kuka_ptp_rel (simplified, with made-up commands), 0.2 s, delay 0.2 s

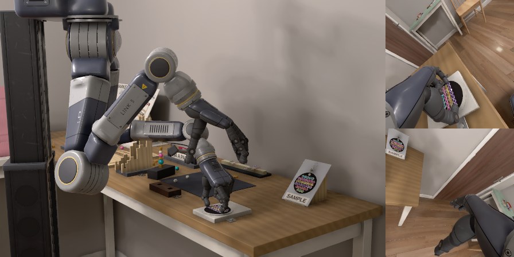R joints 95 24 -56 129 41 -103 -12, 348 -350 252, 0 0 -100, 100 0 0, 96, tips 15 -12 123, 21 106 124, 4 106 125, -13 107 122, -28 104 102. L joints -11 4 -15 88 24 -62 -41, 395 -21 22, 0 0 -100, -48 88 0, 36, tips 15 -12 114, 15 -82 114, 6 -44 63, -10 -42 56, -22 -42 51. Torso joints 732. Base. Camera 182 -1493 528, 10 98 -18, 99 -11 -2

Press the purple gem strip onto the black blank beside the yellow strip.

L: PTP_REL {A1 -0.10, A2 0.19, A3 -0.07, A4 0.70, A5 -0.22, A6 -0.74, A7 0.58}
L: GRIP(37.5)
L: SET_thumb({thumb_x 0.0, thumb_y 3.0, thumb_z 2.0})
L: SET_index({index_x -0.5, index_y -2.0, index_z 1.0})
